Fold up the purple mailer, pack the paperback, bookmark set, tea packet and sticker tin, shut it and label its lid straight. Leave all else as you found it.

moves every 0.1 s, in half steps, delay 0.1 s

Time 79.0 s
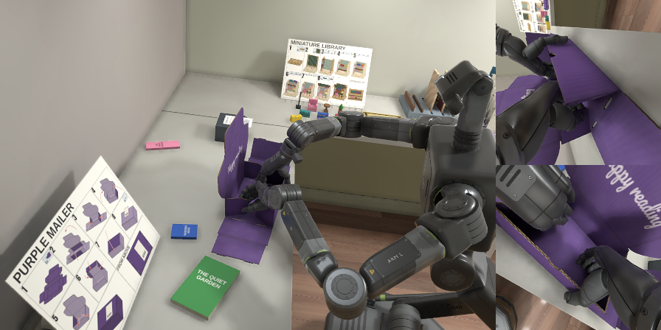C533 R542711536524597498403524506060t519509624i522586625m504584625r487580622l473582610e610672592 L517710506431571516472494404000t515460623i521445626m504450625r488453620l473451608e571684407

Rt497509500i499494500m500499500r500499500
R500516516t496504501i499497501
R499516513t496501501i499499501m500502501 L499506502
R501516511 L500506494498498499500t494480491i499520491
R502516507t496503500i499501500m500501500 L501506487498496499500
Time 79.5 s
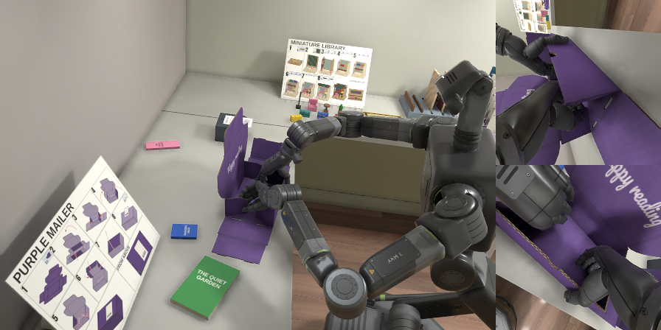C533 R542711537524597498403524506060t519508624i522583625m504583625r487580622l473582610e610672592 L517710506431571516472494404000t515460623i521445626m504450625r488453620l473451608e572685407

R503516505t496503500 L500506484498496499500
R502516504m500501500 L499504483498496499500i502521490m500505498
R503516505t497503500 L497504482
L496506480499498502500
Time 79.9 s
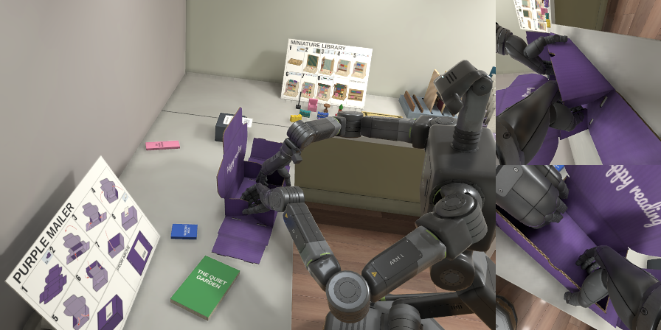C533 R542711536524597498403524507061t518507624i521583625m504583625r487580622l473582610e609672591 L518710502431571514475494403000t512460623i519447625m504449626r488451620l473451608e573684403

L496506480t498479491i499517492
Rt498503500 L495506485499500502500i499514493
Li498512494r500503499
Lt499477490i497510495
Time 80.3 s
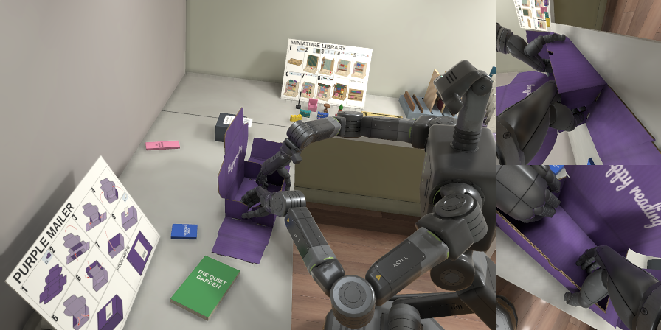C533 R542711536524597498403524507061t518506624i521583625m504583625r487580622l473582610e609672591 L517710499430570514475494403000t512462624i523449624m504449625r488450621l473451608e575684401

hold
Lt500477490i498512494r501504498
hold
L498508499t501478491
L500514497500500500500
L500518497500500503500
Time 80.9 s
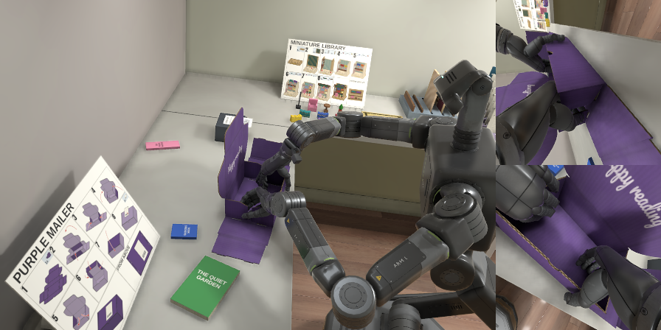C533 R542711536524597498403524507061t518506624i521583625m504583625r487580622l473582610e609672591 L518710499430570514475494403000t512462624i521449624m504449626r488450621l473451609e575684400

L500518497500498503500t502477490
hold
hold
Lt503477491
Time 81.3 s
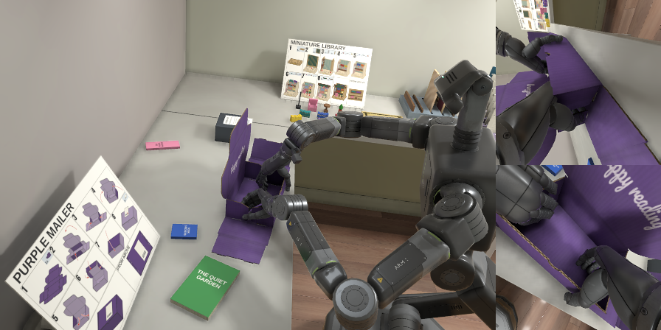C533 R542711536524597498403524507061t518506624i521583625m504583625r487580622l473582610e609672591 L518711499428568515475495403000t512462624i521449624m504449626r488450621l473451609e576685400

hold
R507512504501498498500 Lt504477491i499512495l499500500
R519504503502496513500e520502523
R527486502501494523500
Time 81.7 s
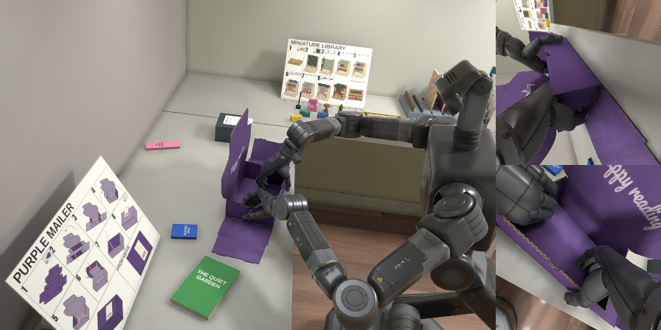C533 R543711536522598499403522506061t517508624i521584625m504584625r487580622l473582610e611672593 L518711499428568515475495403000t512462624i522449624m504449626r488450621l472451609e576685399

R526458501500494521500m500501500
R517428499500496518500m501500500r500505500l500505500 Lt505477490i498511495r500504498l501501500
R513408501500496518500 L498514496
R512406508498492517500
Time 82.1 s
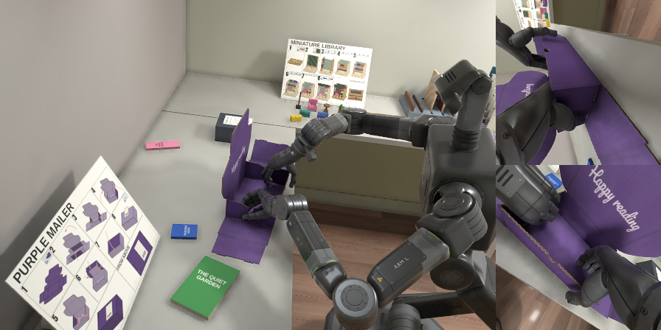C533 R546702537506600500400506503060t516509624i521584625m504584625r487582622l472585610e614669599 L518711499428568515475495403000t512462624i522449624m504449625r488451620l472451609e576685399

R507422522498482517500
R500446537497474516500m499500500
R493460550495468517500e551488548 Lt506477490m501505497r501505498l499500500
R492466554495466517500
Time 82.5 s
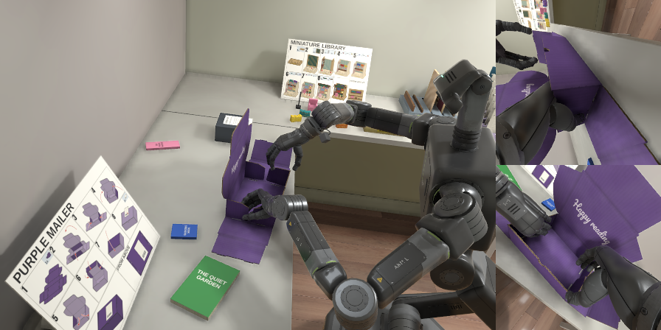C533 R546687542494600498401494489060t516509624i521584625m504584625r487584622l473587610e621665606 L518711499428568515475495403000t513462624i522449624m504449625r487451620l472451609e576685399

R492466557495464517500
R492468557494464516500
R492468557494466516500 Lt507477491l500501500
R492474557495466517500
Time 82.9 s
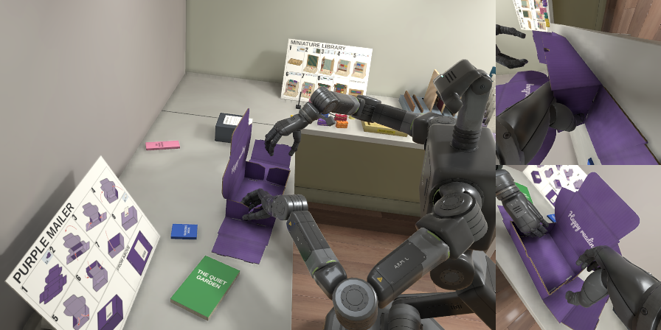C533 R544681553483598492408482465059t516510624i521584625m504584625r487585622l473587610e632664614 L518711499428568515475495403000t513462624i522449624m504449625r487451620l472451609e576685399

R494482556493466517500
R499492555491466516500
R504500554488466516500 Lt508476490r501505497
R505508555485466517500
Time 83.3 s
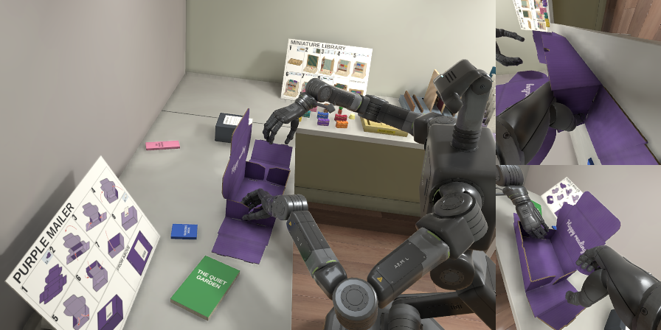C533 R543678565475595481422469446059t516510624i521584625m504584625r487585622l473587610e640667617 L518711499428568515475495403000t513462624i522449624m504449625r487451620l472452609e576685399

R506514553484466518500
R506518553485468517500
R508518552485468517500
R506520551484468515500
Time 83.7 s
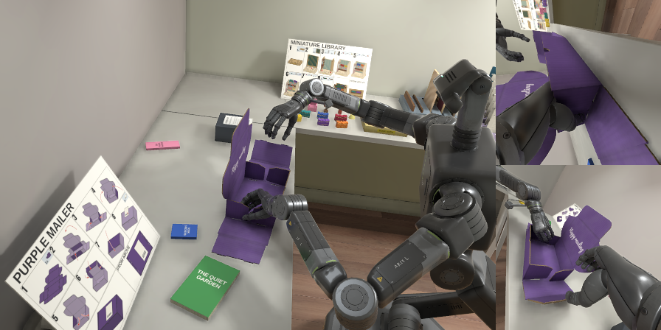C533 R543680575471589465440454435059t516510624i521584625m504584625r487585622l473587610e642674617 L518711499428568515475494403000t513462624i522449624m504449625r487451620l472452609e576685399

R506528548484468515500
R504538541482468514500
R502548537484470512500 Lt509476490m500504498
R500546527486476509500
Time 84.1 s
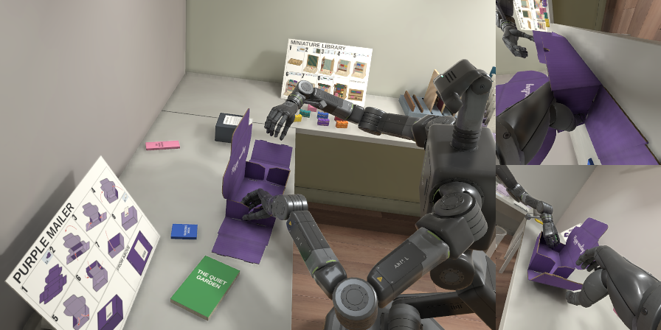C533 R545687584471580447461440430059t516510624i521584625m504584625r487585622l473587610e636680612 L518711499428568515475494403000t513462624i522449624m504449625r487451620l472452609e576685399

R501526514493488505500
hold
hold
hold
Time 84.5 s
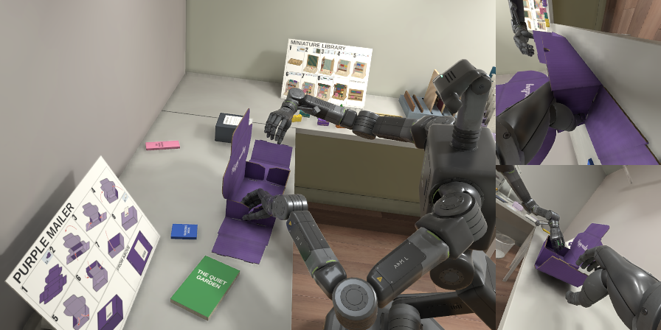C533 R545691587473576441469435430059t516510624i521584625m504584625r487585622l473587610e633680610 L518711499428568515475494403000t514462624i522449624m504449625r487451620l472452609e576685399

R500498497
hold
Lt510476489r502506497l501501500
R500498494
hold
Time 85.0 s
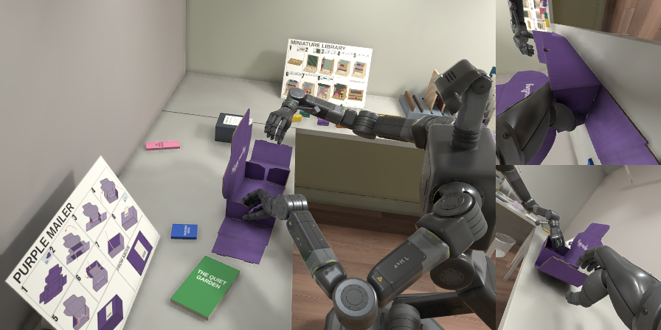C533 R544691587473577442468436430059t516510624i521584625m504584625r487585622l473587610e633680610 L518711499428568515475494403000t514462624i522449624m504449625r488451620l472452609e576685399

Lt510476490r501505497
hold
hold
R501512514496496502500t499505501i500496500m500496500r500496500l500497500
R503526527492490503500t499506501i500495500m500495500r500495500l500496500 L498512496498500499500t510476490r500504498
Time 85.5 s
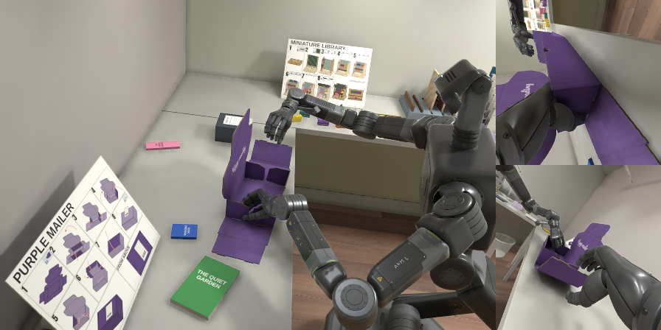C533 R544692588474576441469435431058t515511624i521583625m504583625r487584622l473586610e632680609 L518711499428568515475494403000t514462624i522449624m504449625r489451619l472452609e576685399

R499542513492490503500i500495500m500495500r500495500 L498512499
R495548485495492503500t500504500i500495500m500495500r500495500l500497499 L498512499500498500500
R491536465496494502500t500500499i500499500m500499500l500496500
R489510458497494500500t501507499i500496500m500498500l500496500e491508489
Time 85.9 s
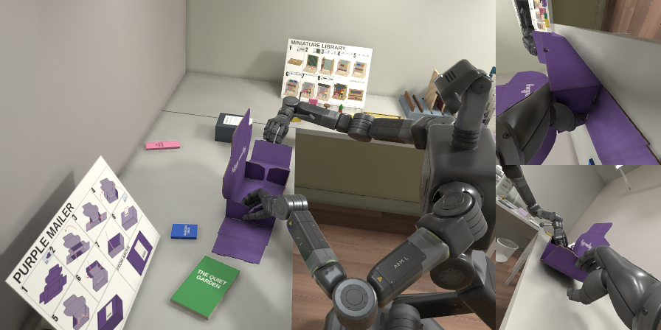C533 R544701587476572435475431432046t515516625i521577625m504577625r487577622l473580609e627682604 L518711499427567515475494403000t515462624i522449624m504449625r488451619l472452609e576685399

R487486454t501515498i500492499m500496499l500498500e493500496
R487470454500496500500t501518497i500490499m500494499e494498498
R487464454502494501500t499496500i500502500m501500500
R487468451500494500500m500502501
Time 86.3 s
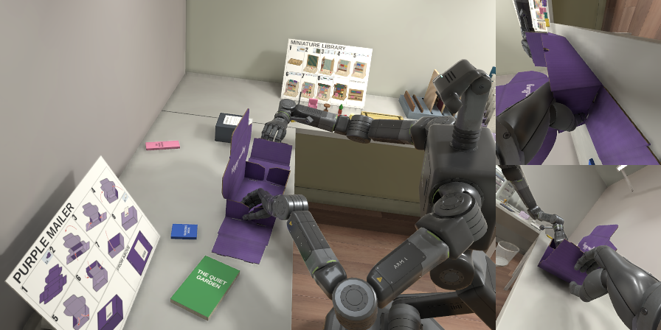C533 R541697578478572434477430432027t516530622i521570625m504573625r487577622l473578609e626682603 L518711499427567515475494403000t515462624i522449624m504449625r488451619l472452609e576685400

R485472447500494500500t499488502m500504501
R487478446500494500500m500502500
R487484446503494500500m500501500
R485490444503494500500
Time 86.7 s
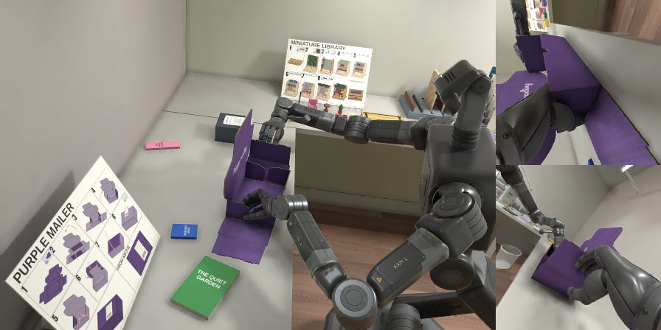C533 R538692567481572434480431430043t515518624i521576625m504576625r487577622l473578609e622682601 L518711499427567515475494403000t515462624i522449625m504449625r488451619l472452609e576686400

R485496441504496498500
R485502441504496498500
R486508443506498500500
R488512450e488502487
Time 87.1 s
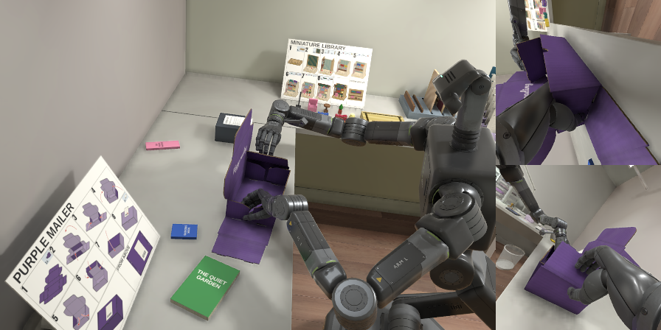C533 R535693556484575435482433428042t515518624i521575625m504575625r487577622l473578609e619683597 L518711500427567515475494403000t515462624i522449625m504450625r488451619l472452609e576686400

R494510468503500500500e494500492
R498504487e495500496
hold
hold
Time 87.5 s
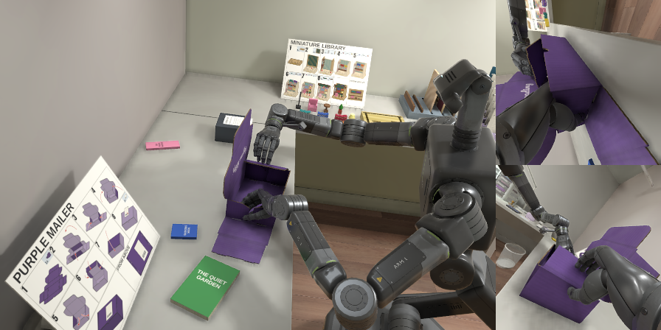C533 R534694552484575436482434427043t515518624i521576625m504575625r487577622l473578609e618683596 L518711500427567515475494403000t515462624i522449625m504450625r488451619l472452609e576685400

hold
R500500494513500498500m500502501 Lt510476490m500503499l500501499
R497502492524500494500
R497504492531500492500
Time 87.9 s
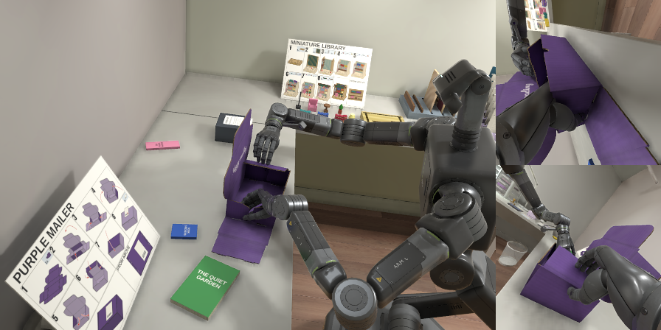C533 R534694551485580442481440422043t515518624i521576625m504575625r487577622l473578609e617681596 L518711500427567515475494403000t516462624i522449625m504449625r488451619l472452609e576685400

R497506492531502492500 L497508495500500500500
R498506490531502492500 L495508496499500502500
R498506490529500491500 L495508496500498503500
R498506490529500491500 L497506497
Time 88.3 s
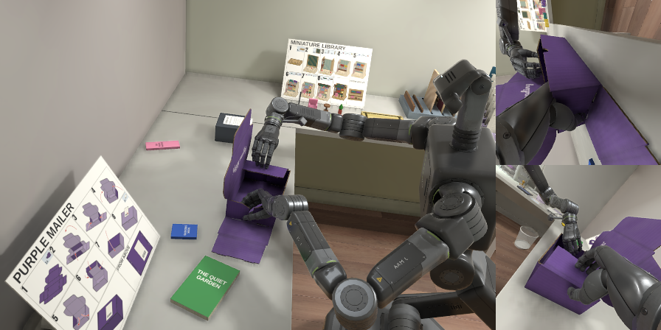C533 R533696550490591460477459412044t515518624i521576625m504577626r487577622l473578609e615676597 L518711499427566515475494403000t516461624i522449625m504449625r488451619l472452609e576686400

R498506490528500493500
R500504494520500496500 L495506496
Rm499500500 L495506496500500503500
R501502498
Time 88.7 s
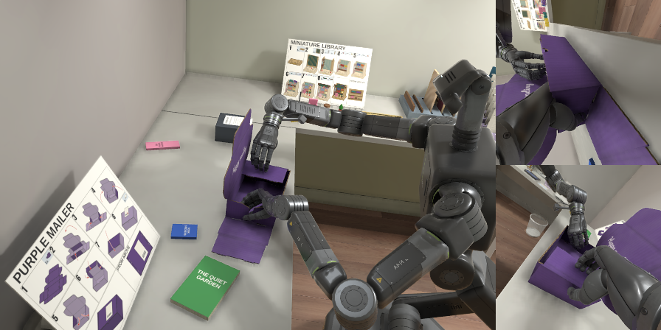C533 R533697550493596473476472407044t515518624i521576625m504576625r487577622l473578609e613672596 L518711499426566515475494403000t516461624i523448625m504449625r488451619l472452609e576686400

hold
hold
L495504496t508477490m500505498r501505497l501502499
R503502500503500500500 L498502496502500504500
R501512498514500496500m500499501
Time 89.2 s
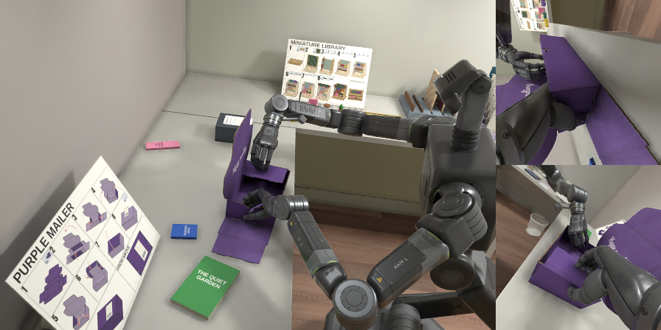C533 R533697550493596474476473407044t515518624i521576625m503576625r487577622l473578609e613672596 L518711499426565515475494403000t516461624i523448625m504449626r489451619l472453608e576686399

R500524497528500493500e487478494 L497502497502498504500
R500530494535500491500e481474489
R501530496533500489500e482478484
R503520497522500493500
